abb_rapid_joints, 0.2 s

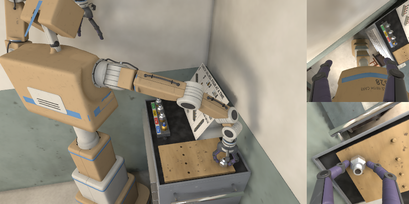R joints 51 81 -112 46 -35 32 -21, 140 -741 34, 0 0 -100, -9 100 0, 42, tips 0 -29 146, 0 29 147. L joints 166 -4 -126 86 -46 78 -82, 296 60 535, 0 0 -100, 0 -100 0, 126, tips 0 75 146, 0 -74 147. Torso joints 755. Base. Camera -552 -729 941, 69 36 -63, 42 -91 -6
T_ROB_R: MoveAbsJ [50.9,80.5,-112.1,45.6,-34.7,32.2,-21.5], vmax, fine, tool0;
T_ROB_R: g_MoveTo 41.6;
T_ROB_R: Set_thumb [0.0,-29.0,146.4];
T_ROB_R: Set_index [0.0,29.2,146.9];
T_ROB_L: MoveAbsJ [166.3,-4.5,-126.4,86.4,-45.7,78.4,-81.9], vmax, fine, tool0;
T_ROB_L: g_MoveTo 126.1;
T_ROB_L: Set_thumb [0.0,74.6,146.0];
T_ROB_L: Set_index [0.0,-74.1,146.5];
Set_torso [754.6];
Set_base [0.0,0.0,0.0];

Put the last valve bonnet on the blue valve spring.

T_ROB_R: MoveAbsJ [50.9,80.6,-112.1,45.7,-34.7,32.1,-21.5], vmax, fine, tool0;
T_ROB_R: g_MoveTo 18.1;
T_ROB_R: Set_thumb [0.0,-20.0,144.8];
T_ROB_R: Set_index [0.0,17.3,144.4];
T_ROB_L: MoveAbsJ [166.3,-4.4,-126.4,86.4,-45.7,78.3,-81.9], vmax, fine, tool0;
